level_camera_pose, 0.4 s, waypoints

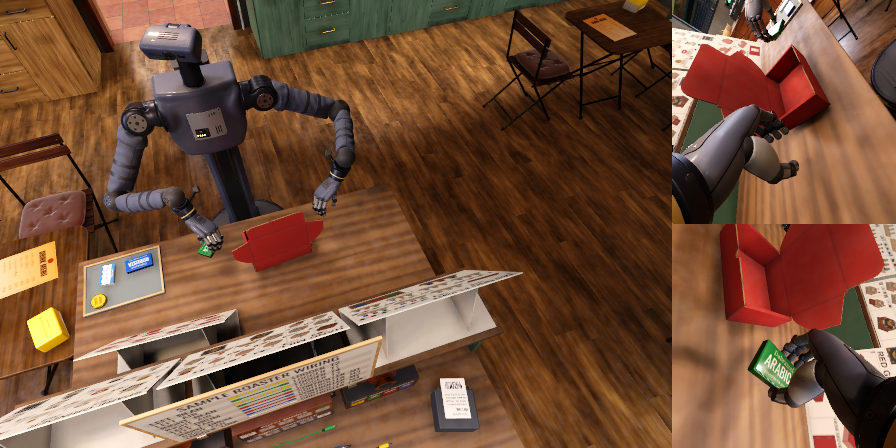R -488 1269 784, -7 95 -29, 95 -2 -31, 51, tips 15 14 125, 21 79 126, 4 80 125, -13 75 122, -27 76 109. L -51 1245 935, 12 97 -19, 84 0 53, 45, tips 15 -17 124, 21 -77 125, 4 -76 125, -12 -77 122, -28 -80 109. Base. Camera 1382, -1 82 57, 100 1 0
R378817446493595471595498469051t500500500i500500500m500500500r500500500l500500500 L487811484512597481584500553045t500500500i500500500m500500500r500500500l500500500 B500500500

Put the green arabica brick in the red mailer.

R404816453502595470600497497036t500517498i500489499m500495499r500499500 Lt500501501i500500501l500501500
